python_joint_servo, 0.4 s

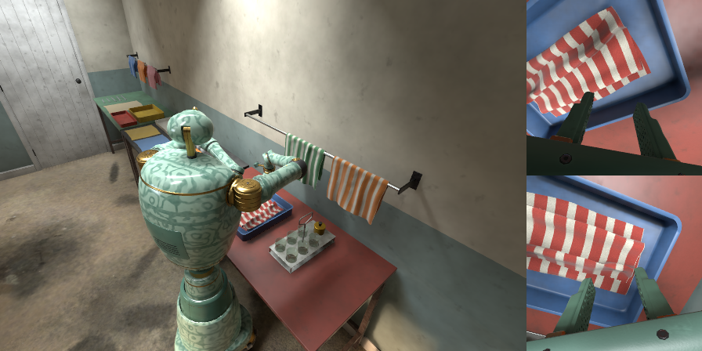R joints 92 21 -107 78 -111 80 -65, 529 -101 159, 4 6 -100, 99 15 4, 47. L joints 97 4 -115 110 -131 83 112, 354 -19 158, 19 1 -98, -41 91 -7, 47. Torso joints 400. Base. Camera -636 -635 1084, 75 36 -55, 45 -89 2
right.servo_j([1.601, 0.364, -1.873, 1.357, -1.941, 1.398, -1.130])
right.gripper.move(0.047)
left.servo_j([1.698, 0.074, -2.007, 1.920, -2.281, 1.440, 1.949])
left.gripper.move(0.047)
torso.move(0.400)
base.move(0.000, 0.000, 0.000)

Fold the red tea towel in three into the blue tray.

right.servo_j([1.571, 0.286, -1.919, 1.234, -1.922, 1.368, -1.445])
right.gripper.move(0.042)
left.servo_j([1.675, 0.089, -2.070, 1.917, -2.283, 1.338, 1.740])
left.gripper.move(0.042)
